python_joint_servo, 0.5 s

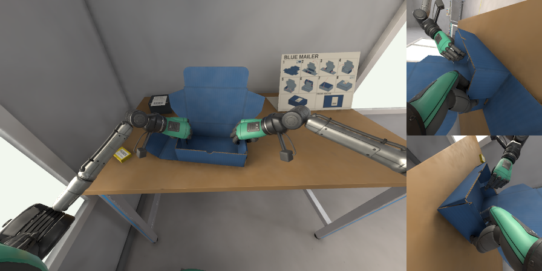R joints 79 44 -75 99 83 -48 -51, 573 -56 40, 47 2 -88, -1 100 2, 11, tips 11 36 122, 21 62 124, 4 62 124, -12 60 121, -28 62 109. L joints 33 39 -16 109 67 -67 -72, 565 176 43, 62 0 -79, -4 100 -3, 0, tips 11 -41 124, 17 -54 126, 6 -45 63, -10 -43 56, -22 -42 50. Torso joints 220. Base. Camera 155 16 419, 74 15 -65, 18 -98 -3
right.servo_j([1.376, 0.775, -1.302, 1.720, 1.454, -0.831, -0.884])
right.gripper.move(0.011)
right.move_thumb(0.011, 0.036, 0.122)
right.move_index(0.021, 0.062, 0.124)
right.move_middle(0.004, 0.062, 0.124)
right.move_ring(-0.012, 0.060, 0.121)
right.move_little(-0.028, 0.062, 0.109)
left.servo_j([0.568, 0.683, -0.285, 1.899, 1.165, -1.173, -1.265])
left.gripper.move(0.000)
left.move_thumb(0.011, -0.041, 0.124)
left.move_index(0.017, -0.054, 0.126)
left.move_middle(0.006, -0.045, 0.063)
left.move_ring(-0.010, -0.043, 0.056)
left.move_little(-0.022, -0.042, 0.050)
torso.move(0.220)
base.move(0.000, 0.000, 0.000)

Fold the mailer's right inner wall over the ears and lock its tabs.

right.servo_j([1.384, 0.769, -1.300, 1.717, 1.456, -0.842, -0.873])
right.gripper.move(0.000)
right.move_thumb(0.018, 0.068, 0.106)
right.move_index(0.020, 0.045, 0.117)
right.move_middle(0.004, 0.053, 0.120)
right.move_ring(-0.012, 0.056, 0.120)
left.servo_j([0.568, 0.681, -0.287, 1.894, 1.166, -1.173, -1.270])
left.move_thumb(0.012, -0.056, 0.118)
left.move_index(0.019, -0.039, 0.120)
left.move_little(-0.021, -0.042, 0.051)
